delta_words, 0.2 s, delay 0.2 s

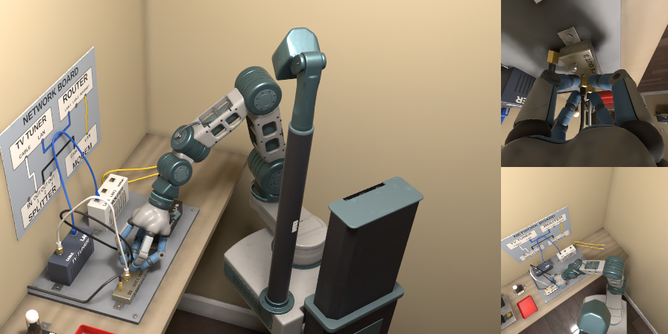R -209 1244 1204, -35 82 -46, 22 -41 -89, 30, tips 0 -23 158, 23 0 157, 0 26 158, -23 0 158. Base. Camera 1312, 4 61 79, 100 -7 0

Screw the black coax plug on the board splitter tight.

R left 2 down 4 away 3 ccw 19 close 3t500500500i500500500m500497499r500500500
